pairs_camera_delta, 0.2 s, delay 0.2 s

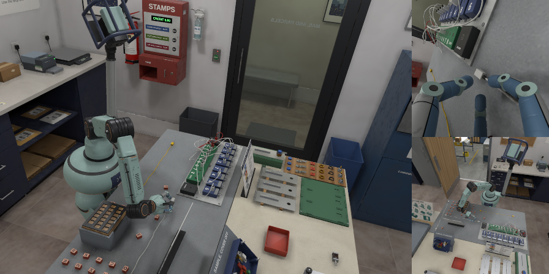R -190 323 1539, 39 5 92, -32 94 8, 27, tips 0 -21 147, 19 11 147, -19 11 147. Base. Camera 2023, 8 -85 -53

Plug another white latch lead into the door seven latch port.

position x=+14 y=-5 z=+11 rotation rx=+0.9 ry=-10.7 rz=-6.7 grip=-1 thumb thumb_x=+0 thumb_y=+0 thumb_z=-1 index index_x=+0 index_y=+0 index_z=+0 middle middle_x=+0 middle_y=+0 middle_z=+0 | base forward=+0 left=+0 turn_left=+0.0
